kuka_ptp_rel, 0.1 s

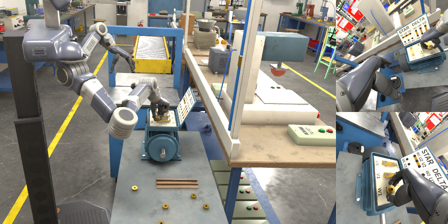R joints 55 65 -89 107 57 -63 15, 477 -128 993, -1 -1 -100, 80 60 -2, 26, tips 13 27 124, 23 68 125, 6 68 124, -10 42 56, -22 42 51. L joints -89 81 51 130 -85 -96 -36, 351 87 1182, 0 0 -100, -100 0 0, 96, tips 15 12 123, 21 -106 124, 4 -106 125, -13 -107 122, -28 -104 102. Torso joints 661. Base. Camera 9 -1350 1631, 36 83 -42, 93 -37 5

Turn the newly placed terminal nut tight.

R: PTP_REL {A1 -1.05, A2 0.90, A3 1.12, A4 -4.06, A5 9.31, A6 -0.87, A7 -14.64}
R: GRIP(27.9)
R: SET_middle({middle_x 0.0, middle_y 0.9, middle_z 0.1})
R: SET_ring({ring_x 0.1, ring_y -0.5, ring_z 3.1})
R: SET_little({little_x -0.5, little_y -0.6, little_z 2.4})
